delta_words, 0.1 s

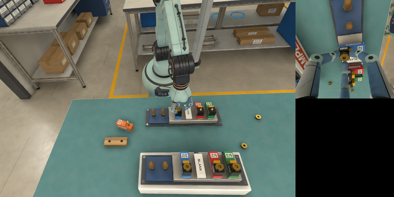R 90 647 487, 1 100 0, 63 0 78, 29, tips 0 -23 146, 19 11 147, -19 11 147. Base. Camera 758, -6 76 65, 100 8 0

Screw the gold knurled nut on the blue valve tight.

R right 0 ccw 25 close 7t500505500i495497500m504497500
